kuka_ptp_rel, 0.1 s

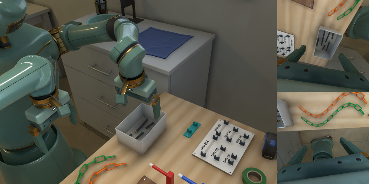R joints 134 34 -91 116 -105 113 -135, 465 -112 914, -1 0 -100, 0 -100 0, 110. L joints 127 10 -91 66 148 -135 12, 626 77 919, 0 17 -99, -100 8 2, 110. Torso joints 120. Camera 924 -395 1402, -43 68 -60, 87 49 -7

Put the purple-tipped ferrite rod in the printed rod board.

R: PTP_REL {A1 0.76, A2 0.09, A3 0.42, A4 0.89, A5 0.21, A6 0.03, A7 0.87}
L: PTP_REL {A1 1.45, A2 0.58, A3 -0.74, A4 1.63, A5 0.43, A6 0.94, A7 0.34}
SET_torso({t1 -9.2})
